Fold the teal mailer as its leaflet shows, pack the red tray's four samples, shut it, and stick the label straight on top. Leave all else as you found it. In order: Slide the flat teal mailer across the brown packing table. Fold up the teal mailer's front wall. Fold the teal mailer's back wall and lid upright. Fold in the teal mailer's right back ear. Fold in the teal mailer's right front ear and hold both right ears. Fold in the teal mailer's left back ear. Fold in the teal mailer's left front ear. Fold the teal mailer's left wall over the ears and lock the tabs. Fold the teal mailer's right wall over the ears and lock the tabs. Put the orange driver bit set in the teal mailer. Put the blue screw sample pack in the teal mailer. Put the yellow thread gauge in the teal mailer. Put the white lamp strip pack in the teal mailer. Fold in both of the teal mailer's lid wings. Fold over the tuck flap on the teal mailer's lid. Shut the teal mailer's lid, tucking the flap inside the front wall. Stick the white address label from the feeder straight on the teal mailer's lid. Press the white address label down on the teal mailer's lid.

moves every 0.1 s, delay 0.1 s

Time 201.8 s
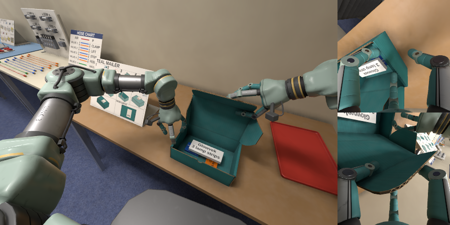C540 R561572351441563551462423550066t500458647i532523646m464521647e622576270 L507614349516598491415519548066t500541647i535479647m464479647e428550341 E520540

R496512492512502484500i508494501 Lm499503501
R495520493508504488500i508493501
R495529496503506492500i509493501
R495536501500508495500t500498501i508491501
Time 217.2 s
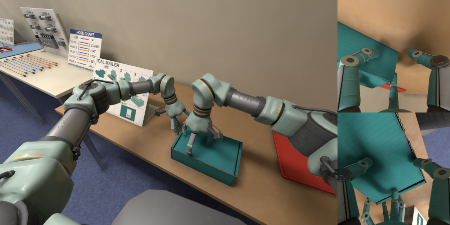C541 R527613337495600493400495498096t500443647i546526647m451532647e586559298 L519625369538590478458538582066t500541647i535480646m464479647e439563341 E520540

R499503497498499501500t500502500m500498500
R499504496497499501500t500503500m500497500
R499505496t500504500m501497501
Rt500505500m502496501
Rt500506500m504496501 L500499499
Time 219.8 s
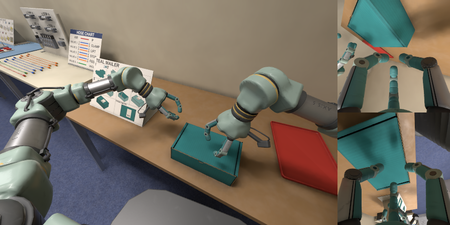C541 R544597322478597509406482471046t500470647i528516647m473515647e616557279 L508597362577563493445572542024t500521646i517490646m483490646e402566327 E520540

R521494482507492505500t500504500i495497500m504498500 L485499488493483487500
R521494483507492506500t500502499i498499499m502499499 L484499488492483487500
R522494483507492506500t500510496i488493495m513493495 L484499488492483487500
R522495483506492506500t500505500i496497500m505497500 L484499488492482487500
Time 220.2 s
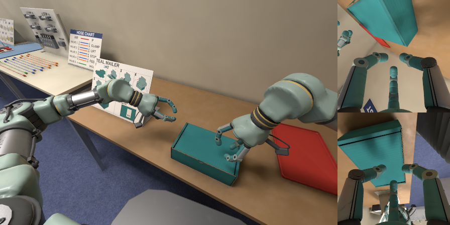C540 R551596317471595515410479461036t500474646i523514646m478513646e625560269 L503597359586551505450583525027t500522646i519489646m481489646e391569318 E520540

R522494483506492505500t500503501 L485499488493482487500
R521495483507492505500t500500502i500500502m500500502 L485499488493482487500
R520494483507492505500t500502499i497498499m504498499 L485499488493483487500
R520495483507493505500t500510496i487493494m513493494 L486499489493483487500
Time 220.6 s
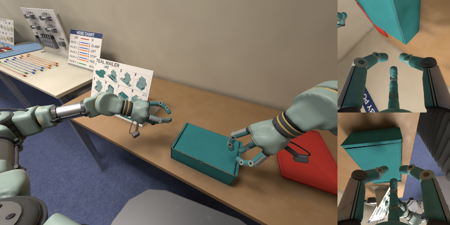C540 R558594312464591519416477451025t500479646i519511646m483510646e633562258 L498596356590539519459591508027t500522646i519489646m481489646e382569310 E520540

R516495486505494504500t500502499i497499499m503498499 L490498488494487488500e487504482
Rt500507498i492495496m508495496 L495498489496491491500e492518484
R504498496t500496503i505503504m493504504 L496498491497493493500e496529484
R501499499 L497499494497494495500e499539483
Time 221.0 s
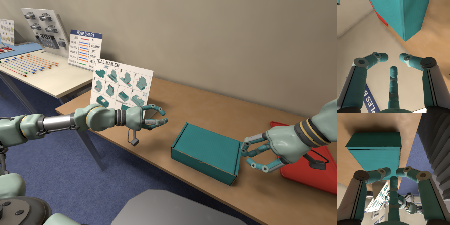C540 R562593308459589522420477445009t500486644i511506643m491505643e636564251 L495596353591529530471596497027t500522646i519489646m481489646e378572304 E520540

Rm493504503 L497498496497494495500e503545482
L496499496497494496500e506552479
Rt500499500 L492499497498494497500e506547478
L492500498499495498500
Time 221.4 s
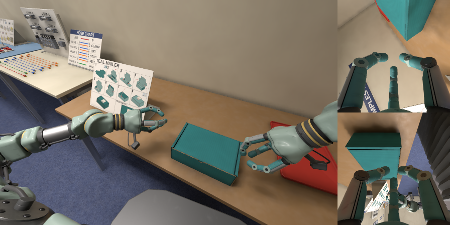C540 R563593308459589521420477445020t500482647i516509647m484509646e636564251 L494596352590526535475597492027t500522646i519489646m481489646e379583299 E520540

hold
hold
hold
hold
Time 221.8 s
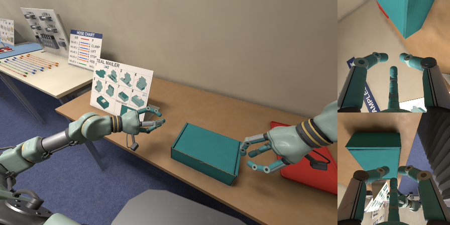C540 R563593308459589521420477445021t500481647i516509647m484509646e636564251 L492596352589524538477597490027t500522646i519489646m481489646e379591294 E520540

hold
hold
hold
R501499499
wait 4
B500502499
B499506498
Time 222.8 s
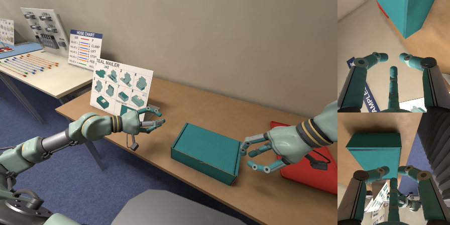C540 R563593308459589521420477445021t500481647i516509647m484509646e636564251 L492596352589524538477597490027t500522646i519489646m481489646e379591294 E520540

B498511496
B497516495
B497521493
B497526491
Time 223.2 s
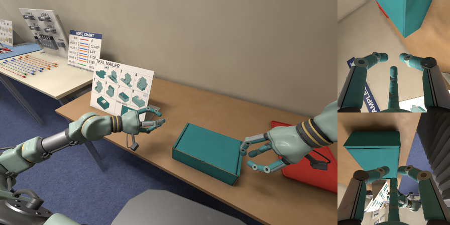C540 R563593308459589521420476445021t500481647i516509647m484509646e635564251 L492596352589525538477597490027t500522646i519489646m481489646e378591294 E520540

B496531489
L499499500 B495535488
B494540487
B494544485
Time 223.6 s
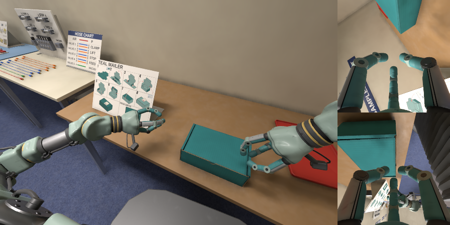C540 R563593308459589521420476445021t500481647i516509647m484509646e636564251 L492596352589525538477597490027t500522646i519489646m481489646e379591294 E520540

B493548484
B493552483
B493556481
B493559480
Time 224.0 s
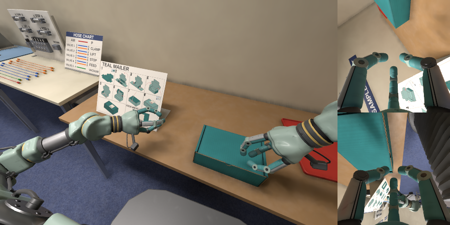C540 R563593308459589522420476445021t500481647i516509647m484509646e636564251 L492596352589525538477597490027t500522646i519489646m481489646e379591295 E520540

B492562479
B491564478
B491567477
B491570477
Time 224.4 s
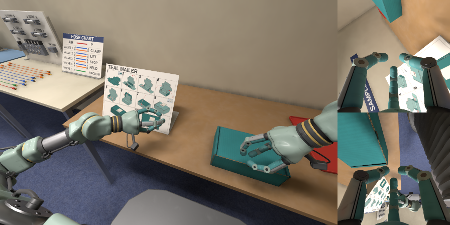C540 R563593308459589521420476445021t500481647i516509647m484509646e633564251 L492596352589525538477597490027t500522646i519489646m481489646e376591296 E520540

B491572476
B491573475
B491575474
B490576474
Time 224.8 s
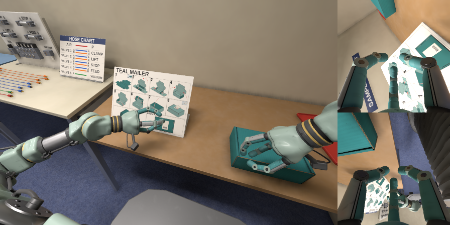C540 R563593308459589521420477445021t500481647i516509647m484509646e636564251 L492596352589524538477597490027t500522646i519489646m481489646e379591295 E520540

B490577474
B490577474
B490577474
B490577474
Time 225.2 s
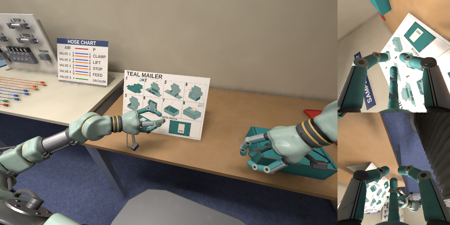C540 R563593308459589522420477445021t500481647i516509647m484509646e636564251 L492596352589524538478597490027t500522646i519489646m481489646e379591295 E520540

B491576474
B491575474
B491574475
B490573476
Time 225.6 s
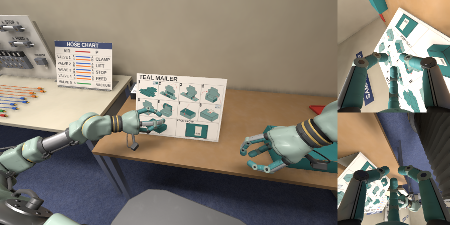C540 R563593308459589521420477445021t500481647i516509647m484509646e633564251 L492596352589524538478597490027t500522646i519489646m481489646e376591296 E520540

B491570476
B491568477
B492566478
B491563479
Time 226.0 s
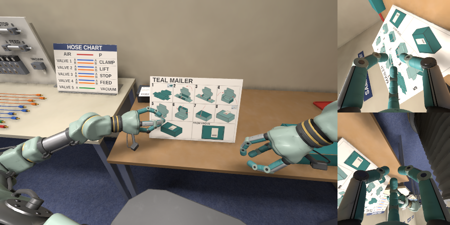C540 R563593308459589521420477445021t500481647i516509647m484509646e637564251 L492596352589524538478597490027t500522646i519489646m481489646e380591295 E520540

B492560479
B492557480
B493553482
B493549484
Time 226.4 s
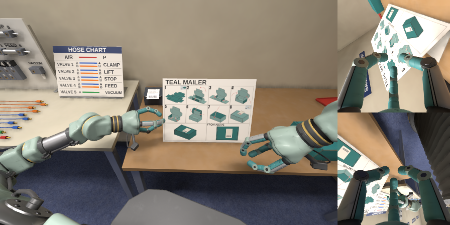C540 R563593308459589521420477445021t500481647i516509647m484509646e637564251 L492596352589524538478597490027t500522646i519489646m481489646e380591295 E520540

B494545485
B495541486
B495537487
B495533489
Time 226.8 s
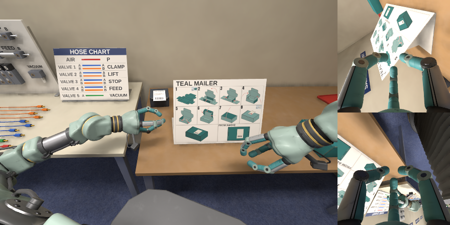C540 R563593308459589521420477445021t500481647i516509647m484509646e637564251 L492596352589524538478597490027t500522646i519489646m481489646e380591295 E520540

B496528490
B497522492
B498517494
B498513496
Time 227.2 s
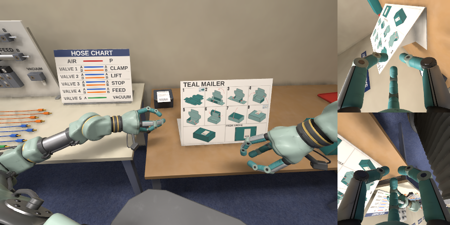C540 R563593308459589521420477445021t500481647i516509647m484509646e636564251 L492596352589524538478597490027t500522646i519489646m481489646e380591295 E520540

B499508497
hold
hold
hold
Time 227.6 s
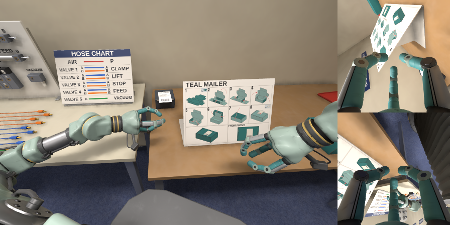C540 R563593308459589521420477445021t500481647i516509647m484509646e637564251 L492596352589524538478597490027t500522646i519489646m481489646e380591294 E520540

hold
hold
L499500502
L501507518e512514507
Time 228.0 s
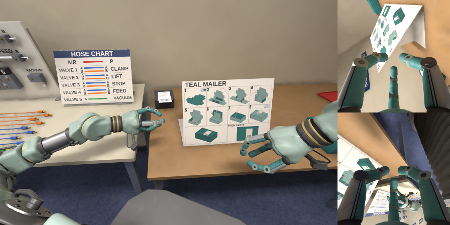C540 R563593308459589521420477445021t500481647i516509647m484509646e636564251 L492596352589524538477597490027t500522646i519489646m481489646e379591294 E520540

L503515537e520521514
L504521552500499500500
L504523558
L504524559
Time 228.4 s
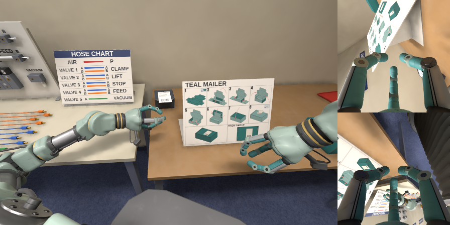C540 R563593308459589521420477445021t500481647i516509647m484509646e636564251 L493600362589524538478597490027t500522646i519489646m481489646e384596298 E520540

L504523559500499500500
L504523558
L503523558501498500500
L503523559
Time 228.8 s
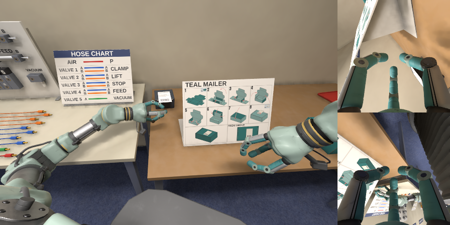C540 R563593308459589521420477445021t500481647i516509647m484509646e636564251 L494608382589524539478597490027t500522646i519489646m481489646e396603306 E520540

L502521557
L501514540
L500506521
hold
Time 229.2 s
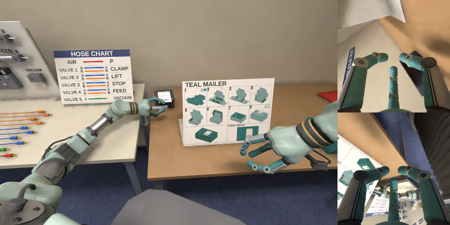C541 R563593308459589521420477445021t500481647i516509647m484509646e636564251 L495616401589524540478597490027t500522646i519489646m481489646e411606315 E520540

hold
hold
L500499499
L501499504t500498499i497502499m503502499
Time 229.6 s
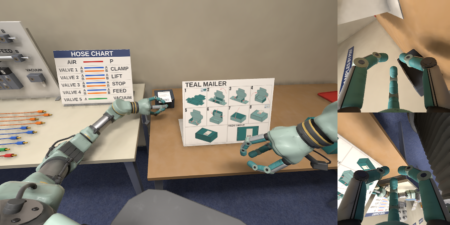C540 R563593308459589522420477445021t500481647i516509647m484509646e636564251 L495616402588524540478597490027t500522646i519489646m481489646e411606315 E520540

L501498512t500490496i487508494m513508494
L501497518t500497499i496503498m504503498
L500498520t500489496i487508493m513508493
L500498519t500502502i502499502m498499502
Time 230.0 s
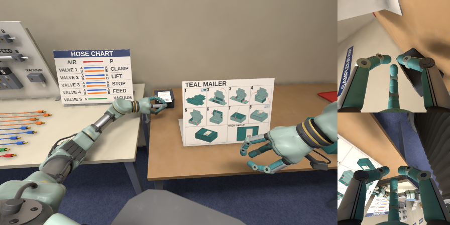C540 R563593308459589521420477445021t500481647i516509647m484509646e636564251 L495616405588524540478597490011t500516644i511494643m489494643e413605317 E520540

L500498518t500495498i493504497m507504497
L500499516t500506503i509495505m491495505
L500500513
L501501509
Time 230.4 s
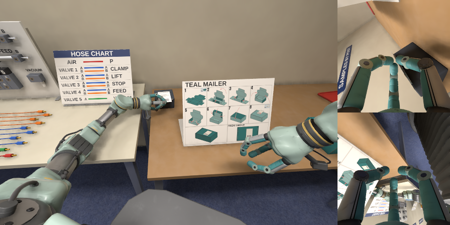C540 R563593308459589521420477445021t500481647i516509647m484509646e636564251 L495616412588524540478597490005t500513644i508495643m492496643e418603322 E520540

hold
hold
hold
Lt500496500i496502500m504502500
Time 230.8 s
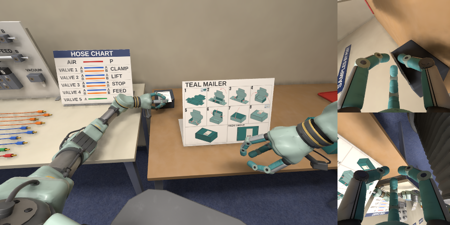C540 R563593308459589521420477445021t500481647i516509647m484509646e636564251 L495617415588524540478597490021t500518646i516491646m484491646e421602323 E520540

hold
Lt500496500i496502500m504502500
Lt500496500i496502500m504502500
Lt500496500i496502500m504502500
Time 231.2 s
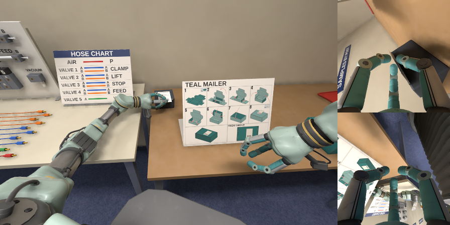C540 R563593308459589521420477445021t500481647i516509647m484509646e636564251 L495617415588524540478597490012t500514646i512493647m488493647e421602323 E520540

Lt500496500i496503500m504502500
Lt500496500i495503500m505503500
Lt500496500i495503500m505503500
Lt500501500i495503500m505503500
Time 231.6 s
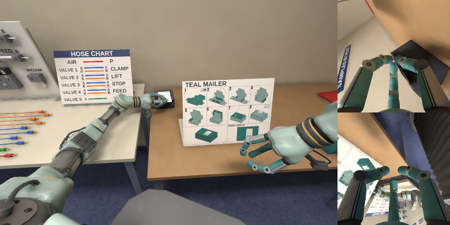C540 R563593308459589521420477445021t500481647i516509647m484509646e636564251 L495617415588524540478597490004t500510647i508495647m492495647e421602323 E520540

Lt500495498i493504496m507504496
Lt500484491i480512485m520512485
Lt500474483i470517472m530518472
Lt500472480i468519468m532519468
Lt500471480i468519468m532519468
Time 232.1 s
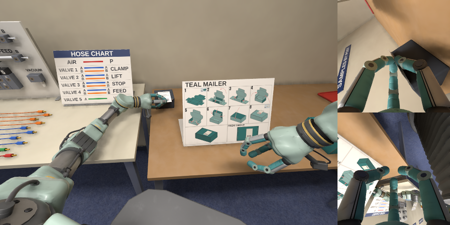C540 R563593308459589521420477445021t500481647i516509647m484509646e636564251 L495617415588524540478597490000t500509646i505496646m495496646e421602323 E520540

Lt500472480
hold
hold
L500491498
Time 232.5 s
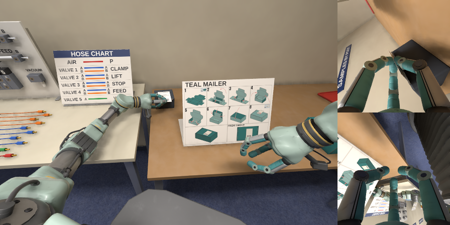C540 R563593308459589521420477445021t500481647i516509647m484509646e636564251 L495617415588523541479597491000t500508646i505496646m495496646e421602323 E520540

L500483497
L499471497t500473481
L499463496
L499456496m532518469
